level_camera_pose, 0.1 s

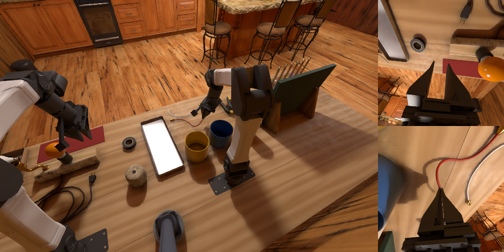R 76 592 552, -10 98 15, -81 -16 57, 3. L -394 480 339, 9 98 18, -97 13 -22, 30. Camera 641, 0 77 64, 100 0 0
R519648388490598515419484557003 L402620335509598518403513478030

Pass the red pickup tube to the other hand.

R512642388484596523412475541000 L406615336516595526402519489030
